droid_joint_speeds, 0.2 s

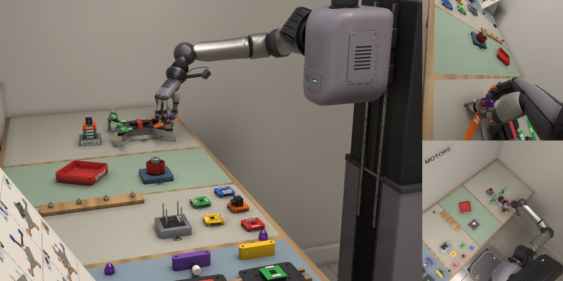R joints 128 112 48 99 -78 -61 -50, 369 -429 74, -2 -1 -100, 82 57 -2, 17, tips 13 24 104, 20 54 104, 5 54 104, -8 36 48. Torso joints 795. Base. Camera 725 1150 523, -28 -91 -31, -95 30 -1

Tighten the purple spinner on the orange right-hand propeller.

[0.20, -1.10, -0.94, -0.94, 1.30, -0.70, -2.25, 0.80, 0.000, 0.000, 0.000, 0.001, -0.005, -0.005, 0.000, 0.000, 0.000, 0.000, 0.000, 0.000, 0.000, 0.000, 0.000, 0.00]
